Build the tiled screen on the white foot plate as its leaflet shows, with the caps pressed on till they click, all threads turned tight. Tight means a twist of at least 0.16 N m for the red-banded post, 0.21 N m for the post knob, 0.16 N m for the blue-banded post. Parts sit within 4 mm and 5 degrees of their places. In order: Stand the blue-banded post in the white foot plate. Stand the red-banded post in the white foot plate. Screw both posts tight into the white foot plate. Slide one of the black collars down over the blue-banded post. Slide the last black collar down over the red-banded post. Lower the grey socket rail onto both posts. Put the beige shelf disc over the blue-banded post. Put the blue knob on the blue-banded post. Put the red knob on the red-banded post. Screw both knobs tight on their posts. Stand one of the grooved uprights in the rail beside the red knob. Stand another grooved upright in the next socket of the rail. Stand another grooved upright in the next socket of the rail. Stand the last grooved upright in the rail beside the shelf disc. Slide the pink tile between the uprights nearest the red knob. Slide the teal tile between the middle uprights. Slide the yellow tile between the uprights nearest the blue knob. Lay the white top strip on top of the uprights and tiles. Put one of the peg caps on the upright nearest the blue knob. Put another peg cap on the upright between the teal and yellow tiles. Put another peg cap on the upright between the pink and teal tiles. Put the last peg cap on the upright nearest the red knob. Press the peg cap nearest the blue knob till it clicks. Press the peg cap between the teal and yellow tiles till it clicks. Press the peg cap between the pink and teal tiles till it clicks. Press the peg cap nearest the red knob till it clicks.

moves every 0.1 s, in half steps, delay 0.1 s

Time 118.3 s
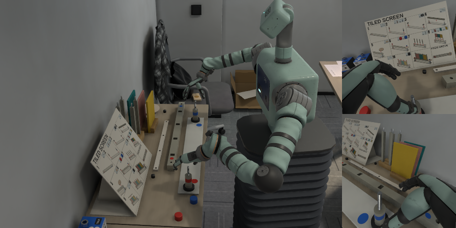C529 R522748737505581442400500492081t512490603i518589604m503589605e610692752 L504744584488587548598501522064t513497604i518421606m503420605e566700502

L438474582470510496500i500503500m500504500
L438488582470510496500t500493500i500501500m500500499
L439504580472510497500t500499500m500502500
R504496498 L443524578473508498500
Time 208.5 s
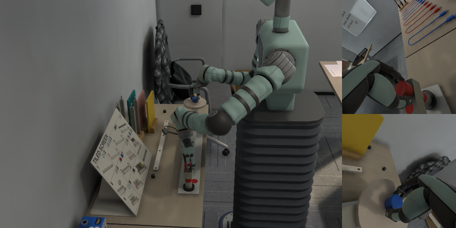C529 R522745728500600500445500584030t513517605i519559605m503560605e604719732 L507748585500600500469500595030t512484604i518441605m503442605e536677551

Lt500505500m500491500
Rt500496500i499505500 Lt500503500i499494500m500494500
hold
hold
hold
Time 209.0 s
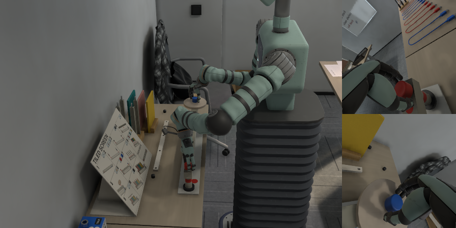C529 R522745728501600500445500583044t513511605i518567605m503567605e604719732 L507748585500600500468500595043t512489604i518433605m503433606e536677551

R502496501500488500500 L503498499500488500500
R502496501500466500500e509476562 L503498499500466500500
R502498501499442502500 L502496501500440500500
R502498501499416502500 L503496502500416500500
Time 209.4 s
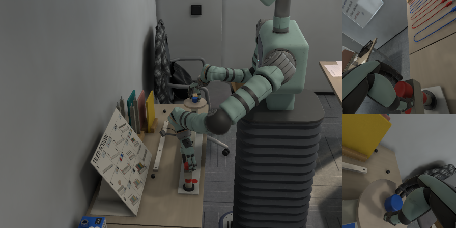C529 R522744728500600500431500572044t513511605i518567605m503567605e605717738 L507748585500600500451500587043t512489604i517433605m503433606e535677552

R503498499500400500500 L503496502500402500500
R503498499498396499500e500388622 L503496499500398500500
R504496498498396499500 L504498498502398501500
R504494498497396501500 L503498499502398501500
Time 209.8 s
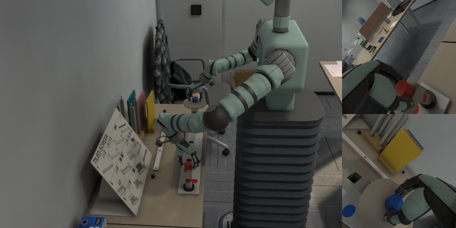C529 R522745728501600501400501505044t513511605i518567605m503567605e607698765 L508748586500600500405500530043t512489604i517433605m503433606e533674552

R504494498496398500500 L502498497501400498500
R502494501498402499500 L502498497503404499500
R501494506498406499500e439430519 L503498499502408501500
R499494506498406499500 L503498499500406500500
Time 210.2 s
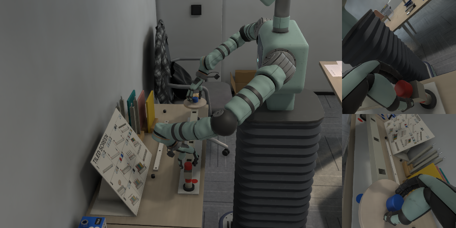C529 R523745728501600502424502435044t513511605i518567605m503567605e597674779 L508748586500600500410500456043t512489604i517433605m503433606e539674544

R499494502497402501500 L503496499500402500500
R502494497497398501500 L504498500502400501500
R502494497497394501500 L504498500501400503500
R501496498498394499500 L503498499501398503500
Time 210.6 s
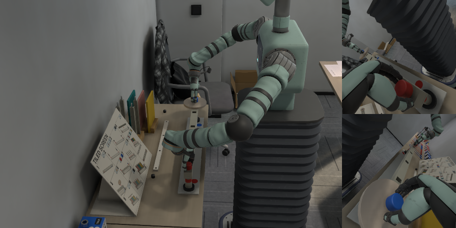C529 R523745728500600501490501401044t513511605i518567605m503567605e586673777 L508748586501600499466500406043t512489604i517433605m503433606e550672533

R501496498500400500500 L500498500502402501500
R501496498500410500500 L502498501502414501500
R500496500501420498500 L504498500499424502500
R500496500501424498500 L506498501499428502500e520488487
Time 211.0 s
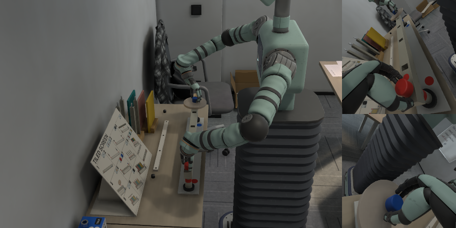C529 R523745728499600500552500415044t513511605i518567605m503567605e572676769 L507748586501600500530499404043t512489604i517433605m503433606e561667525

R502498501502426501500 L505496508502430501500e548538490
R502498501502426501500 L503496507502428501500e568574497
R503496499503418499500 L503496499499418502500
R503496499501406498500 L501496498499404502500
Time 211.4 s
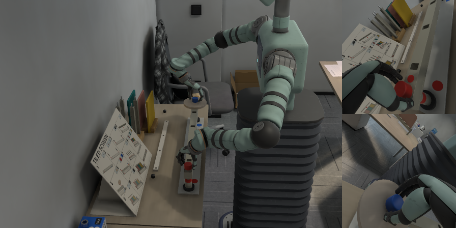C529 R523745728500600500594500465044t513511605i518567605m503567605e562676763 L508748587502600500580499440043t512489604i517433605m503433606e570673522

R500496500500414500500 L498496496499410502500
R500498500502434501500 L498496496498430503500
R502498501502460501500 L501498498499456502500
R500498500500484500500 L504498500497482501500
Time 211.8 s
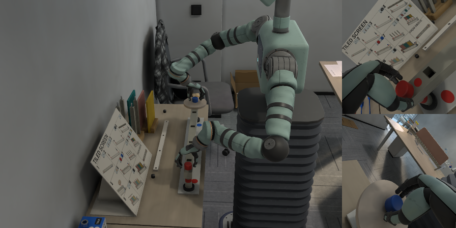C529 R523745728500600500598500522044t513511605i518567605m503567605e556676758 L507748586500600501600500495043t512489604i517433605m503433606e581692529

L503498502
R503498499500500500500
L503498499500500500500
hold
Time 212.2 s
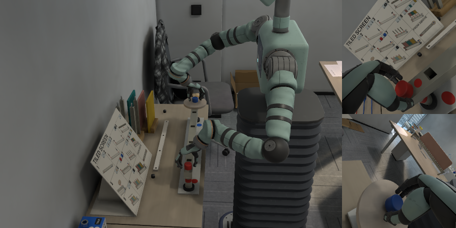C529 R522745728500600500597500525044t513511605i518567605m503567605e556676757 L507748586500600500600500499043t512489604i517433605m503433606e582695531

hold
R502496504
hold
hold
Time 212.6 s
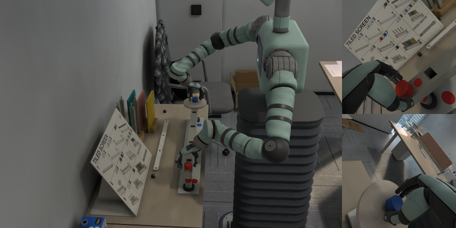C529 R522745728500600500597500525044t513511605i518567605m503567605e556676758 L507748586500600500600500500043t512489604i517433605m503433606e582694531

R503498499t500502500m500499500 Lt500499500i500501500m500501500
Rt500507500i500495500m500495500 Lt501494500i500505500m500505500
hold
Rt500505500i500495500m500495500 Lt500495500i500505500m500506500
Rt500505500i500495500m500495500 Lt500496500i500506500m500506500
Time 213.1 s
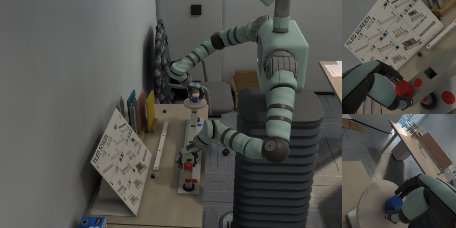C529 R523745728500600500597500525035t513516605i518563605m503564605e556676758 L507748586500600500600500500036t513485604i517436605m503436606e582694531

Rt500502500i500495500m500495500 Lt500496500i500505500m500506500
Rt500499500i500495500m500495500 Lt500501500i500506500m500506500
Ri500495500m500495500 Li500501500m500506500
Rt500502500i500499500m500499500 Lt500496499i500503499m500502499
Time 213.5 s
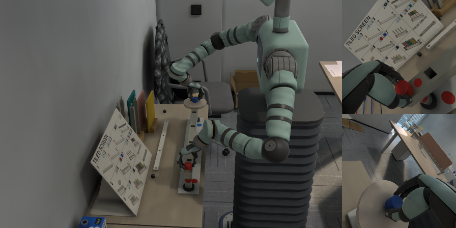C529 R522745728500600500597500525028t513517605i518557605m503558605e556676758 L507748586500600500600500500028t513483605i517442606m503443606e582694531

Rt501510498i500495499m500498499 L502498501t501487498i500508498m500504498
Rt501518496i499491497m500496498 Lt502480495i500513496m501506497
Rt502522494i499487496m500493497 Lt502479495i500514496m501507497
Rt501514496i499492497m500495498 Lt502479494m501508497
R503498499500514500500 L502496501500514500500
R503498499500536500500t500514497 L502496501500536500500
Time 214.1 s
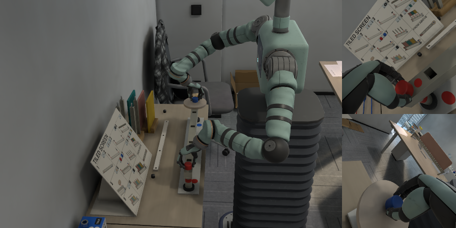C529 R522745728500600500597500525024t513519604i518556605m503557605e556676758 L507748586500600500600500500025t512481604i518444605m504444605e582695531

R503496499500562500500t500514497 L503498502500562500500
R503496499500586500500 L505498503501588498500
R503496499499590502500 L505498503501592498500
R502496501499582502500 L503498502502582501500
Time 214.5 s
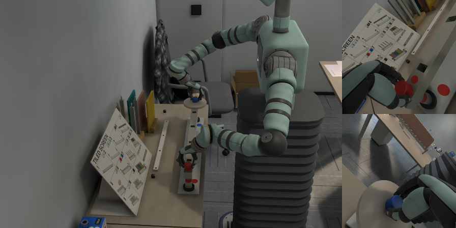C529 R523745728500600501598500480025t513519604i517556605m503557605e559675760 L507748586501600500589499455024t511481604i518444605m504444605e575681524

R502498501500576500500i500490497 L504498500502576501500t505480494
R502498501500574500500t500516496i500489497m501493498 L504498498500574500500e440446510
R502496501499574502500t501518495i499487497 L502498497498574499500
R500496500499578502500i499487496m500492497 L504498500500580500500i499515495
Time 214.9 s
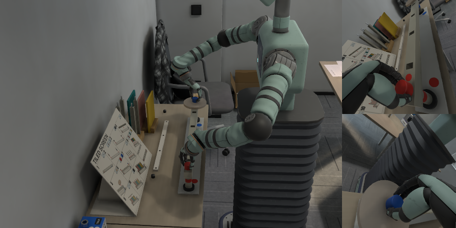C529 R523745728501600501569500427025t512520604i518557605m503558605e567676767 L507748586500600500548500412024t513480604i518443605m504444605e562665523

R500498500499588502500t502518495m500491497 L506498501501592498500
R500498500500598500500i499486496 L506498499501600498500t500481495
R499498502500602500500 L506498499501604498500
R499498502501602503500 L506498499500604500500e438514551
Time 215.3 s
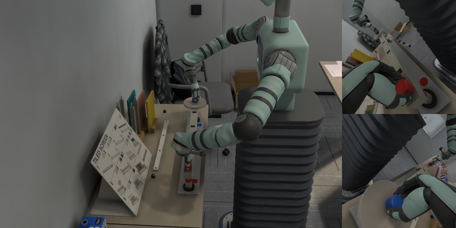C529 R523745728501600500508500400024t513521604i518557605m504558605e581675774 L507748586500600500483500402024t514480604i518442605m504444605e555670529

R500498504502598501500 L504498498500600500500
R501498506502596501500 L501498498497596501500
R502500501501592503500e554522500 L501498498497594501500
R501500498499590502500t498517495i499485495e572578479 L502498497497594501500
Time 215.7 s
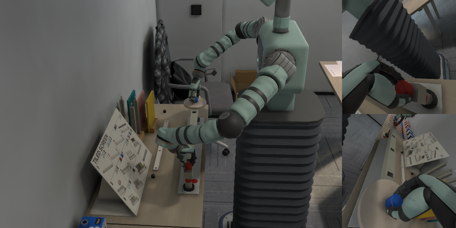C529 R523745728501600501436501423024t515521604i518558605m504558605e592669779 L508748586500600501419501442024t512480604i518443605m504444605e542673540

R501498503502596501500 L502498497497596501500
R500498504503602502500 L502498497497600501500t504480494m500508497
R500498504503606502500 L500498496499602502500
R501498506504606500500 L499498497499602502500
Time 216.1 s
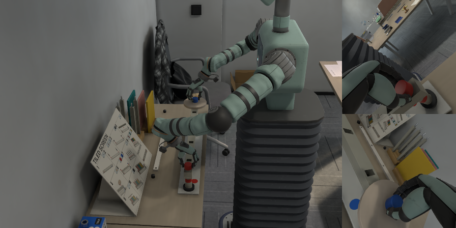C529 R522745727501600499401501485024t513520604i518556605m504557605e606688772 L508748586500600501401500513024t512481604i518443605m504444605e535673550

R501498506503604499500 L499498497499602502500
R502498504502602501500 L499498497499602502500
R502498504504588500500t498520494i499488496m500494498 L498498499499586502500
R503498502504566498500 L500498500499564502500
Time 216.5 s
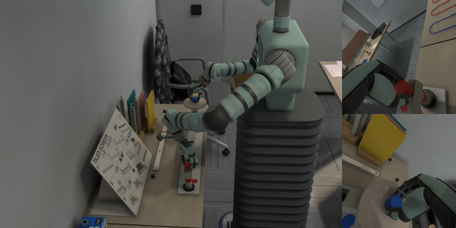C529 R522745728500600498415501553024t514519605i518556605m504556605e607711748 L508748585500600501432499573024t512481604i518444605m503444605e534675553

R503498502503538499500 L500496500499538502500
R503498502503514499500 Lt505479494m500507498
R505498503
hold
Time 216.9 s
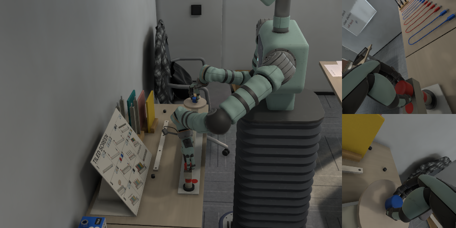C529 R522745728500600500445500583024t513519605i518556605m504557605e604719733 L507748585500600500468500595024t512481604i518444605m503444605e535676552

Rt499518495i499489497 Lt505481495i499512497m501506498
Rt499508498i499495499m500497499 Lt502491498i499505499m500503499
Rt500499500i500501500m500501500 Lt500501500i500499500m500499500
Rt500499500 Lm500499500
Rt499499500i500502500m500502500 Lt500501500i501498500m500498500
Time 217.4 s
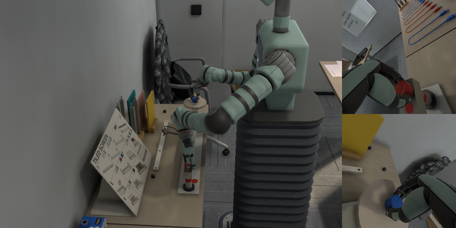C529 R522745728500600500445500583026t514518605i519557605m504557605e604719733 L507748585500600500468500595026t512482604i518443605m503444606e535676551

Rt499499500i500502500m500503500 Lt501501500i500498500m500498500
Rt499497500i500504500m500504500 L502498501500500500500t501503500i500496500m500496500
Rt498493499i500508500m500508500 Lt501507500i500492500m500491500
Ri499507500 Lt501505500i500493500
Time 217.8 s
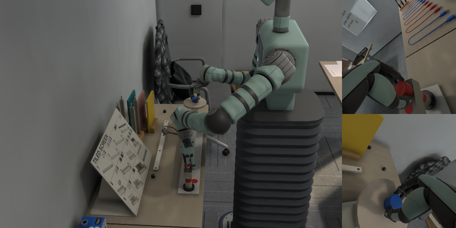C529 R522745728500600500445500583032t514516605i519559605m504560605e604719733 L507748585500600500468500595031t512484604i518440605m503441606e535676552

Rt499497500i499505500 Lm501495500
hold
Rt500501500
Rt500501500 Lt500499500
R502498501500484500500 L503498499500484500500
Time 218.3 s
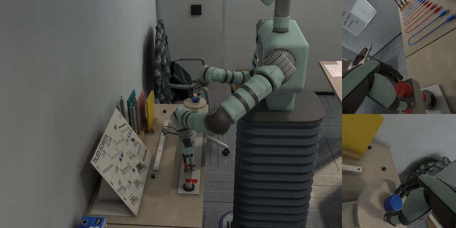C529 R522745728500600500444500583044t513511604i518567605m504567605e604719733 L507748585500600500468500595043t513489604i518433605m503433606e535676552

R502498501500462500500 L503498499500462500500
R500498500500436500500 L503496502500436500500
R502496501499412502500e516420634 L503496502500412500500
R504496500497400501500 L503496499500400500500
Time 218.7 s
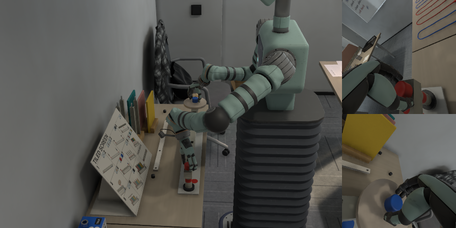C529 R522745728500600501423499564043t513511604i518567605m504567605e606713745 L507748585500600500443500582042t513488604i518433605m504433606e533674553

R506498499498396499500 L503496499500396500500
R502496497498394499500 L503496499500398500500
R502494497498394499500 L501498498502398501500
R504494498498400499500 L502498497502402501500
